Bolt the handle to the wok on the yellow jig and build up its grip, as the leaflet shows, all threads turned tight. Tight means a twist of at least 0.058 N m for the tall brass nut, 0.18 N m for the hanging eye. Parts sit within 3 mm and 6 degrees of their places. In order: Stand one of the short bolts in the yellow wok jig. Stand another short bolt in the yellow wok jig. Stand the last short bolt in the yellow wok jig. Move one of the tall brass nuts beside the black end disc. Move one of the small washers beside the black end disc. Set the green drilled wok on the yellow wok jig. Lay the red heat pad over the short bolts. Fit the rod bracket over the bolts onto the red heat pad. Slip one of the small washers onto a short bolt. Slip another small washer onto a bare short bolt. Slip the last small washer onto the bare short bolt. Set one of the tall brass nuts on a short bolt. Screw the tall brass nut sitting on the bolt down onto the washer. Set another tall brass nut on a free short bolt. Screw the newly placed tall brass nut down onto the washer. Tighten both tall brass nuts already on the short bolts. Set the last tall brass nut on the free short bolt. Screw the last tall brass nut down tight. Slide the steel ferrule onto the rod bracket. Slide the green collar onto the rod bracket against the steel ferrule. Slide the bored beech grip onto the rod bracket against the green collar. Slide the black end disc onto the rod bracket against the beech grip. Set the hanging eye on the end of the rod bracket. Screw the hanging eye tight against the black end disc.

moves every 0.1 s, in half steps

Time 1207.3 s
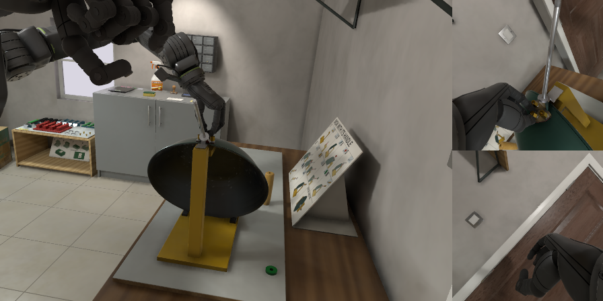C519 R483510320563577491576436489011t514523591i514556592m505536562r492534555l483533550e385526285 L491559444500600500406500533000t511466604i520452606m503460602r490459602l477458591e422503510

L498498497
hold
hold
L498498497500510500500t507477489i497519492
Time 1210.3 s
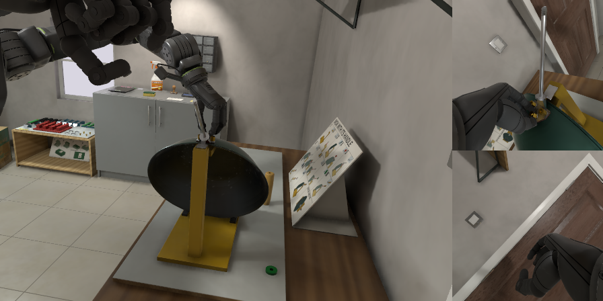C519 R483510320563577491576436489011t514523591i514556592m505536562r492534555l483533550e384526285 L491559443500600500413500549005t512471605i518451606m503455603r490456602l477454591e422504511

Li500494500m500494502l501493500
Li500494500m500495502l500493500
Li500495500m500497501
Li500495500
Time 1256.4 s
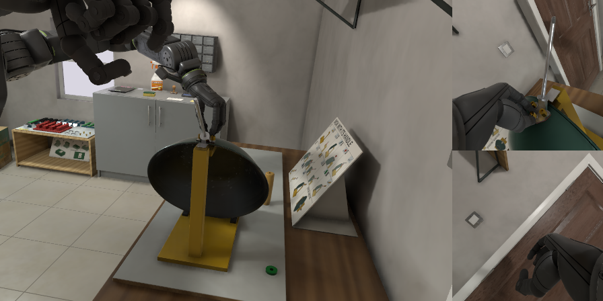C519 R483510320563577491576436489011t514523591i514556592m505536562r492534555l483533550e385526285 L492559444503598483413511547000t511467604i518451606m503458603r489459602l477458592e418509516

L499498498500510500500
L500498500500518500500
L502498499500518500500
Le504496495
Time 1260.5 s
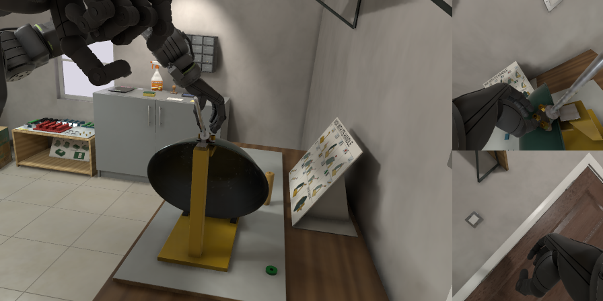C519 R483510320563577491576436489011t514523591i514556592m505536562r492534555l483533550e384526285 L492556443500600500404500473012t512473604i518448606m503448605r489447602l477446592e427496499

L496510501
L498508501
L498506501
L498506501
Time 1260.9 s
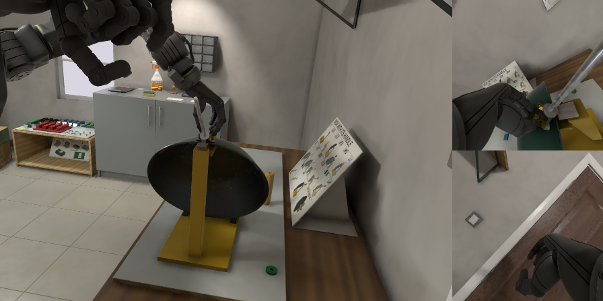C519 R483510320563577491576436489011t514523591i514556592m505536562r492534555l483533550e384526285 L492558443500600501404500473012t512473604i518448606m503448605r489447602l477446592e428497499

hold
hold
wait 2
L496498501
L494498499
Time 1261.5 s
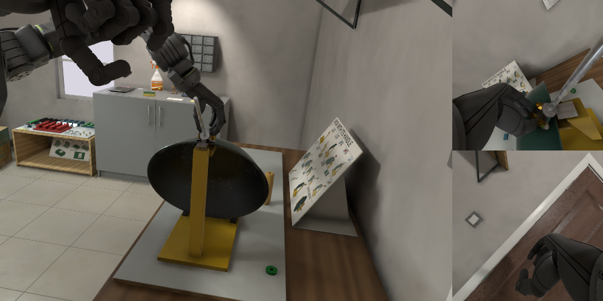C519 R483510320563577491576436489011t514523591i514556592m505536562r492534555l483533550e384526285 L492558443500600500404500473012t512473604i518448606m503448605r489447602l477446592e428497499

hold
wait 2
Lt500499500i500504499m500502500r500503500l500503500
Lt500497500i500506499m500504500r500505500l500506500
Li500506500m500505501r500505500
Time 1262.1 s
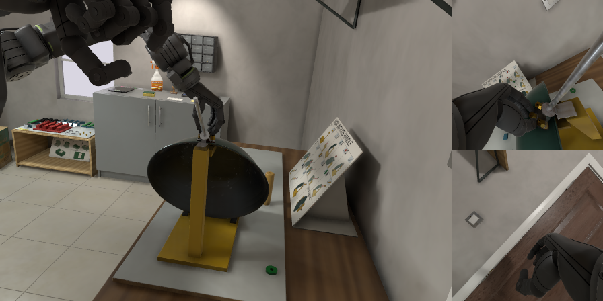C519 R483510320563577491576436489011t514523591i514556592m505536562r492534555l483533550e384526285 L491558443500600500404500473008t512471604i518450605m503451605r489451602l476450592e428497499

Lt500497500i499500500m500505500r500505500l500506500
Lt500497501m500505500r500505500l500506500
Lt500499500i499504499m500501499r500506500
Lt501493498i500509498m500501499
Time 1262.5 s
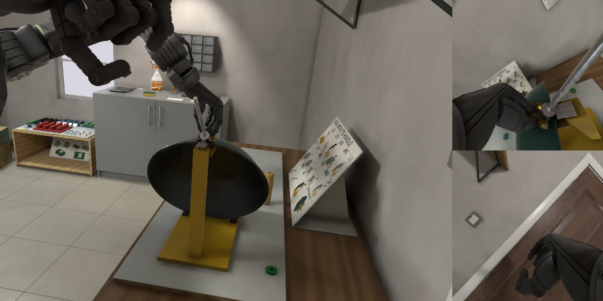C519 R483510320563577491576436489011t514523591i514556592m505536562r492534555l483533550e384526285 L491558443500600500404500473005t512470605i517449606m503456605r489456602l476456592e428497499

Lt502487494i500513496m500502498l501502500
Lt502485493i500513495m500503498
Lt502484493i499514495m500504498r500502500l500502500
Lt501485494m500503499
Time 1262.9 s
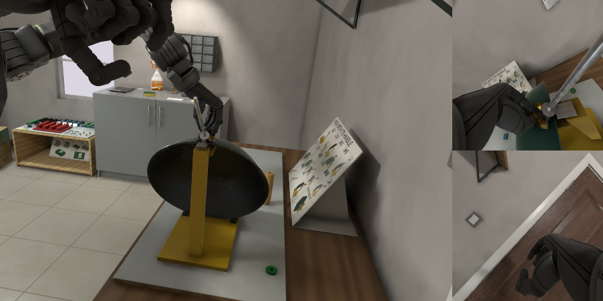C519 R483510320563577491576436489011t514523591i514556592m505536562r492534555l483533550e384526285 L491558443500600500404500473001t513468603i519451606m503458603r489459602l477458592e428497499

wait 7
L498500504
hold
hold
hold
hold
L497502502t503485495m500499501
hold
hold
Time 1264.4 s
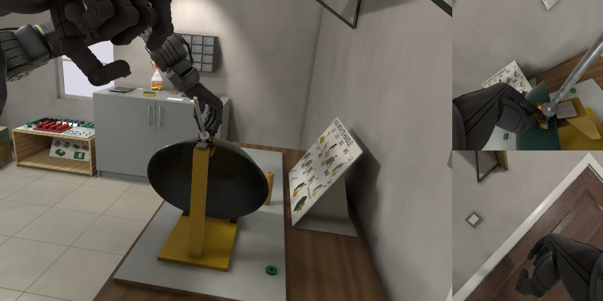C519 R483510320563577491576436489011t514523591i514556592m505536562r492534555l483533550e384526285 L491558443500600500404500473000t513468604i519451606m503459603r489460602l476459592e428497500

hold
hold
hold
L499504503
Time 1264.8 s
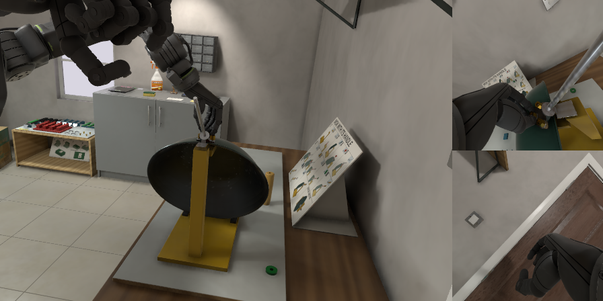C519 R483510320563577491576436489011t514523591i514556592m505536562r492534555l483533550e385526285 L491558443500600500404500473000t513468604i519451606m503459604r489460602l476459592e428497500

L499506503
hold
hold
hold
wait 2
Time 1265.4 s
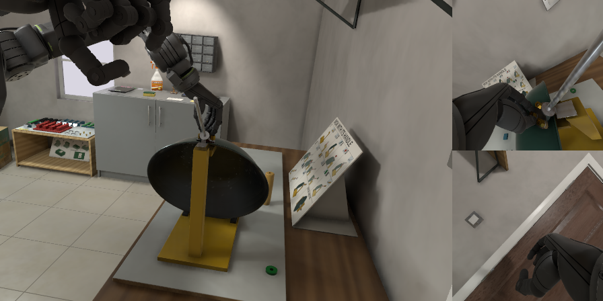C519 R483510320563577491576436489011t514523591i514556592m505536562r492534555l483533550e385526285 L491559443500600500404500473000t513468604i519451606m503459604r489460602l476459592e428497500

L498504501500512500500e496498505
L498504501500522500500
L499504503500520500500
L498504504500512500500
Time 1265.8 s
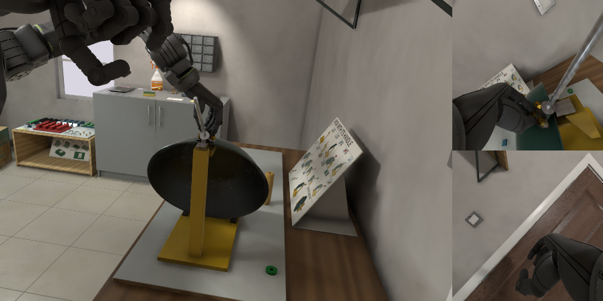C519 R483510320563577491576436489011t514523591i514556592m505536562r492534555l483533550e385526285 L491559443500600500402500481000t513468604i519451606m503459604r489460602l476459592e427497501

hold
hold
hold
hold
L498504501500512500500
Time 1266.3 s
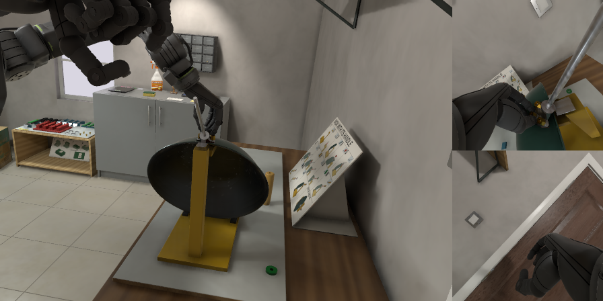C519 R483510320563577491576436489011t514523591i514556592m505536562r492534555l483533550e385526285 L491559443501600500401501483001t513468604i519451606m503459604r489460602l476459592e427497502

L498504501500522500500
L499504503500522500500
Lt501486494i498515494m500501499
hold
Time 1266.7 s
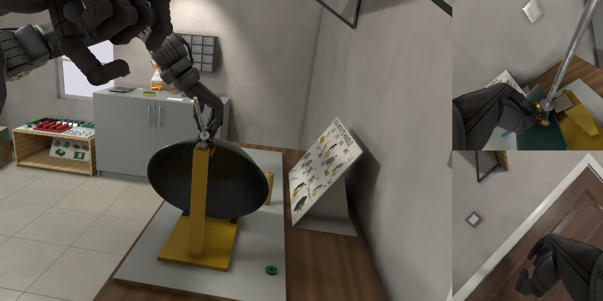C519 R483510320563577491576436489011t514523591i514556592m505536562r492534555l483533550e385526285 L491559443501600500400501493000t513468604i518451606m503459603r489460602l476459592e426498503

hold
L498504504
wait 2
R498502516500492500500
R498506533500484500500
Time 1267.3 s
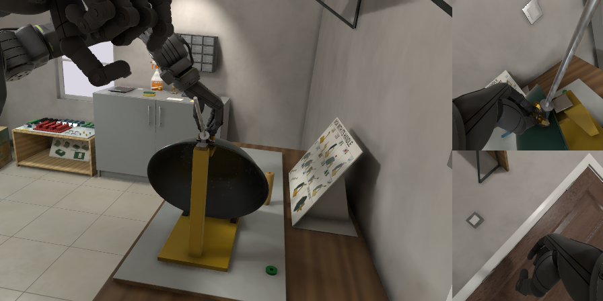C519 R483510321563577492576436491011t514523591i514556592m505536562r492534555l483533550e384526285 L491559443501600500400501494001t513468604i517451606m503459603r489460602l476459592e426498504

R499512556501472497500
R501516574501462497500 Li499514495m500499501
R502518585502456496500
R500520591503452498500
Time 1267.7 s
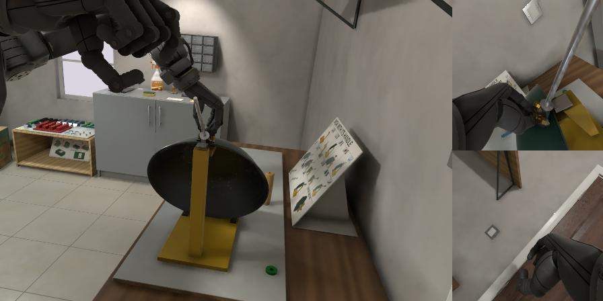C519 R484513331565576504576435504011t514523591i514556592m505536562r492534555l483533550e385528285 L491559443501600500400501494001t513468604i517451606m503459604r489460602l476459592e426498504

R500520594503450498500
R502522593503450498500 Lt500486494m500501499
R503522594503450498500
R503522594502450496500e530508516
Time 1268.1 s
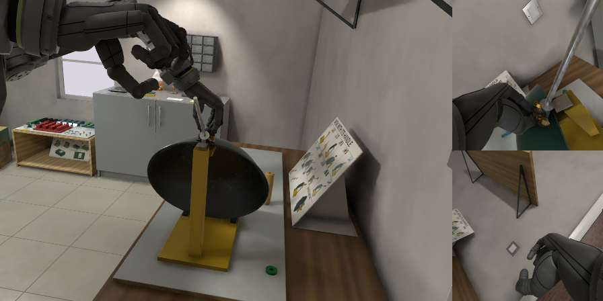C519 R484517349561575526570434527011t514523591i514556592m505536562r492534555l483533550e389531287 L491559443501600500400501494001t513468604i517451606m503459603r489460602l476459592e426498504

R503522594502450496500
R503522594502450496500 Lt499486495m500499501
R504522596503450498500
R504522596503450498500
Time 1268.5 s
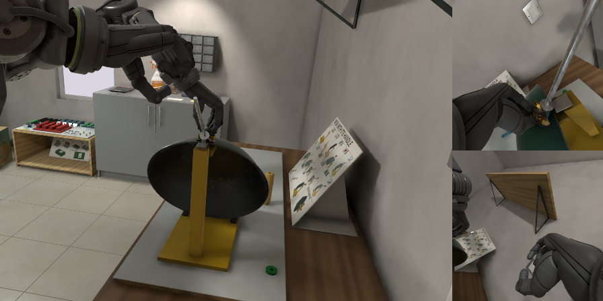C519 R485521366552574543558432545011t514523591i514556592m505536562r492534555l483533550e395532291 L491559443501600500400501494001t513468604i517451606m503459604r489460602l476459592e426498504

R505522595503450498500
R503522594502450496500
R504520596502450496500
R504522596502450496500
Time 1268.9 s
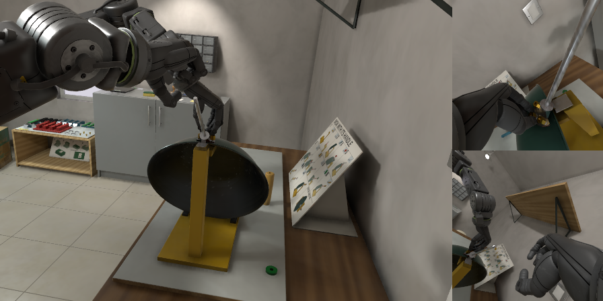C519 R485525382538572558542431559011t514523591i514556592m505536562r492534555l483533550e405537299 L491559443501600500400501494001t512468604i517451606m503459604r489460602l476459592e426498504

R504522596502450496500
R504522596502450496500
R504520593502452496500
R504520589502456496500
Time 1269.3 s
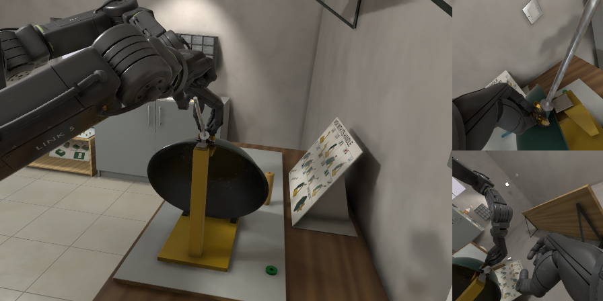C519 R486528398521571567522430568011t514523591i514556592m505536562r492534555l483533550e416544314 L491559443501600500400501494001t512469604i517451606m503459604r489460602l476459592e426498504

R502516571502464499500e544502577
R499512553502474499500 Lt499486494m500501499
R500506529500486500500
hold
